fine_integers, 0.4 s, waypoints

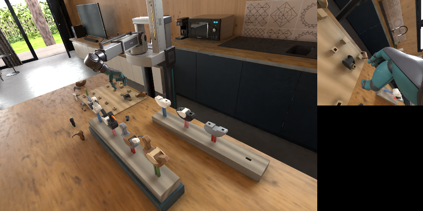R 573 377 1054, 9 39 -92, -98 22 0, 53, tips 15 13 122, 23 81 123, 6 81 123, -8 32 78, -18 32 70. Base. Camera 1140 1299 1541, -59 -60 -54, -66 74 -11
57278,37741,105407,-17448,21821,3638,5286,1512,1348,12222,2325,8143,12285,602,8126,12323,-828,3159,7825,-1796,3234,7012,0,0,0

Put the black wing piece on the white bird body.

53167,36142,98678,-17476,23564,2104,5277,1518,1359,12224,2321,8139,12286,599,8132,12320,-832,3074,7694,-1769,3257,7066,3,-19,0
